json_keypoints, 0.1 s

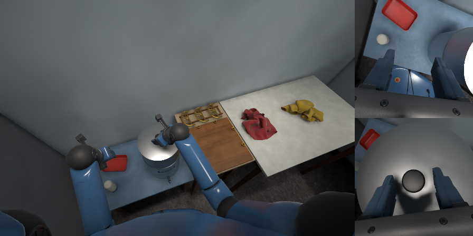R 493 70 393, 37 43 -82, 76 -65 0, 57. L 373 290 444, 34 8 -94, 43 -90 7, 58. Base. Camera 103 -3 1120, 57 -3 -82, -5 -100 0
{"right": {"points": [448.3, 18.8, 491.4, 463.6, 95.5, 392.6, 522.1, 45.0, 392.7]}, "left": {"points": [332.4, 280.2, 556.3, 389.4, 255.2, 446.6, 355.8, 325.5, 440.9]}, "base": [0.0, 0.0, 0.000]}

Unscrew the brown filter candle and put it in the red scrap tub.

{"right": {"points": [450.8, 22.7, 485.0, 466.6, 99.7, 386.4, 525.0, 49.2, 386.6]}, "left": {"points": [331.9, 279.9, 556.6, 388.9, 254.9, 446.8, 355.4, 325.2, 441.1]}, "base": [0.0, 0.1, 0.000]}
